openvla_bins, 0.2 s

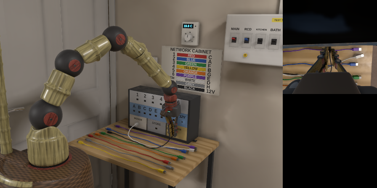R 178 217 1613, 11 90 42, 82 16 -55, 10. Camera 678, 1 -97 -25

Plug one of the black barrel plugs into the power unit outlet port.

131 127 132 128 128 128 0
